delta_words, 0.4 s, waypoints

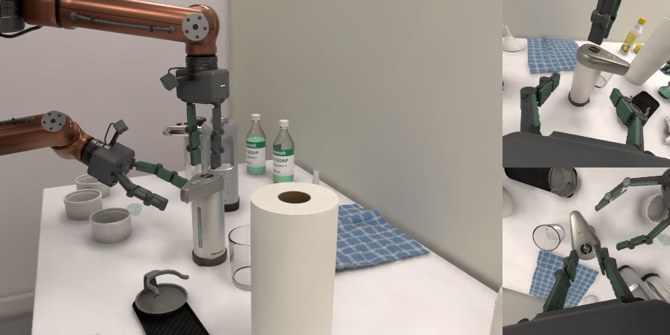R -98 289 944, 0 100 0, -87 0 50, 38. L -177 377 961, 89 41 -20, -21 0 -98, 110. Camera 531, 0 32 95, 100 1 0

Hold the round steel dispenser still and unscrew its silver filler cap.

R right 0 cw 11 L right 59 down 26 near 13 tipaway 0
